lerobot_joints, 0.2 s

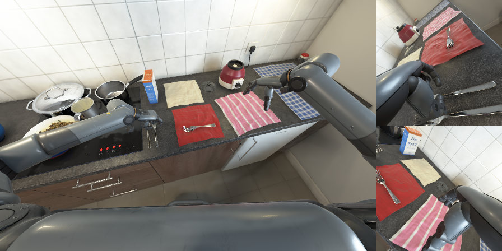R joints 8 71 -2 122 71 -68 10, 535 -320 1119, -1 1 -100, 90 43 0, 96, tips 17 -13 122, 29 106 123, 6 107 125, -18 107 121. L joints 34 66 -56 111 75 -40 -15, 530 174 932, 1 0 -100, -51 86 -1, 8, tips 17 -29 107, 25 -63 109, 6 -44 75, -13 -40 67. Torso joints 777. Base. Head -2 55. Camera 122 -2 1520, 57 -2 -82, -3 -100 0
{"right_j1.pos": 7.7, "right_j2.pos": 71.2, "right_j3.pos": -2.3, "right_j4.pos": 122.3, "right_j5.pos": 71.4, "right_j6.pos": -67.8, "right_j7.pos": 9.6, "right_grip.pos": 100, "right_thumb_x.pos": 16.9, "right_thumb_y.pos": -12.8, "right_thumb_z.pos": 121.9, "right_index_x.pos": 29.1, "right_index_y.pos": 106.0, "right_index_z.pos": 123.5, "right_middle_x.pos": 5.6, "right_middle_y.pos": 107.0, "right_middle_z.pos": 124.6, "right_ring_x.pos": -18.0, "right_ring_y.pos": 106.8, "right_ring_z.pos": 121.1, "left_j1.pos": 33.6, "left_j2.pos": 66.5, "left_j3.pos": -55.9, "left_j4.pos": 110.9, "left_j5.pos": 74.5, "left_j6.pos": -39.7, "left_j7.pos": -15.3, "left_grip.pos": 8, "left_thumb_x.pos": 17.3, "left_thumb_y.pos": -29.3, "left_thumb_z.pos": 107.3, "left_index_x.pos": 25.4, "left_index_y.pos": -63.3, "left_index_z.pos": 109.3, "left_middle_x.pos": 5.6, "left_middle_y.pos": -43.6, "left_middle_z.pos": 74.9, "left_ring_x.pos": -13.1, "left_ring_y.pos": -40.3, "left_ring_z.pos": 66.6, "t1.pos": 776.5, "forward.pos": 0.0, "left.pos": 0.0, "turn_left.pos": 0.0, "pan.pos": -1.9, "tilt.pos": 55.1}

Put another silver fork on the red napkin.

{"right_j1.pos": 7.8, "right_j2.pos": 71.2, "right_j3.pos": -2.4, "right_j4.pos": 122.3, "right_j5.pos": 71.4, "right_j6.pos": -67.8, "right_j7.pos": 9.6, "right_grip.pos": 100, "right_thumb_x.pos": 16.8, "right_thumb_y.pos": -12.7, "right_thumb_z.pos": 121.9, "right_index_x.pos": 29.1, "right_index_y.pos": 105.9, "right_index_z.pos": 123.5, "right_middle_x.pos": 5.6, "right_middle_y.pos": 107.0, "right_middle_z.pos": 124.6, "right_ring_x.pos": -18.0, "right_ring_y.pos": 106.8, "right_ring_z.pos": 121.1, "left_j1.pos": 33.7, "left_j2.pos": 66.3, "left_j3.pos": -55.9, "left_j4.pos": 110.8, "left_j5.pos": 74.5, "left_j6.pos": -39.9, "left_j7.pos": -15.2, "left_grip.pos": 8, "left_thumb_x.pos": 17.1, "left_thumb_y.pos": -29.0, "left_thumb_z.pos": 107.3, "left_index_x.pos": 25.7, "left_index_y.pos": -63.3, "left_index_z.pos": 109.3, "left_middle_x.pos": 5.6, "left_middle_y.pos": -43.7, "left_middle_z.pos": 74.2, "left_ring_x.pos": -13.1, "left_ring_y.pos": -40.2, "left_ring_z.pos": 66.7, "t1.pos": 776.5, "forward.pos": -0.1, "left.pos": 0.0, "turn_left.pos": 0.0, "pan.pos": -1.9, "tilt.pos": 55.1}
